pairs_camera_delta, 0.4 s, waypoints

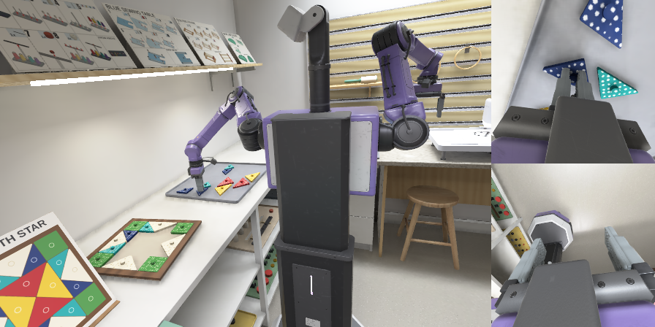R 730 -201 1113, 11 94 32, 91 3 -41, 94. L -230 127 1387, 11 94 32, 5 -32 95, 12. Base. Camera 564, -11 -94 -32

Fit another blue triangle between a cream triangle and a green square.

R: position x=+0 y=+0 z=+0 | L: position x=-7 y=-27 z=-19 rotation rx=+0.0 ry=+0.1 rz=-0.1 grip=-12 | base forward=+0 left=+0 turn_left=+0.0
